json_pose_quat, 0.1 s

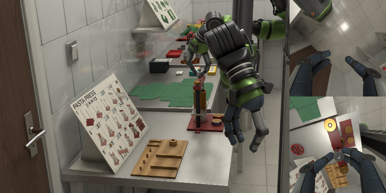R 287 -198 1028, 0 0 -100, -98 17 0, 18, tips 0 -17 145, 12 19 146, -12 18 146. L 60 677 1110, 0 0 -100, -70 72 0, 36, tips 0 27 145, 12 -26 146, -12 -26 147. Base. Camera 37 1556 1522, 26 -91 -32, -96 -26 -7
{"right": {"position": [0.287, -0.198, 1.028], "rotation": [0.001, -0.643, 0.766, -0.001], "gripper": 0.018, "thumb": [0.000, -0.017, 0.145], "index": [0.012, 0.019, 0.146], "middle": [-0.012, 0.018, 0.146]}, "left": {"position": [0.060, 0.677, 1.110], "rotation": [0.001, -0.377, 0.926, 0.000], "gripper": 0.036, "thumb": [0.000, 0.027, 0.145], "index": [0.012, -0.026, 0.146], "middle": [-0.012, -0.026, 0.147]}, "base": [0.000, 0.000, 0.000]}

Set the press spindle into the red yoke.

{"right": {"position": [0.287, -0.200, 1.026], "gripper": 0.004, "thumb": [0.000, -0.004, 0.139], "index": [0.012, 0.006, 0.142], "middle": [-0.012, 0.005, 0.142]}, "left": {"position": [0.060, 0.677, 1.109], "gripper": 0.037, "index": [0.012, -0.026, 0.147]}}
